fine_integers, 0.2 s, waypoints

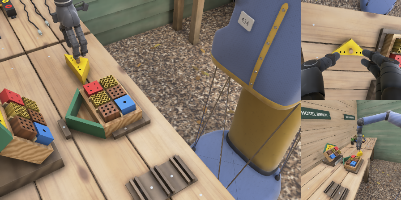R 615 -442 119, 0 6 -100, -1 100 6, 63, tips 0 -43 176, 15 42 178, -15 42 178. Camera 899 482 797, -39 -57 -72, -83 56 1
61492,-44192,11917,-146,31375,915,6279,0,-4343,17629,1517,4178,17781,-1517,4194,17824

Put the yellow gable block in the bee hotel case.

61589,-44340,11695,-168,31368,744,6272,0,-4384,17627,1517,4179,17787,-1517,4231,17829
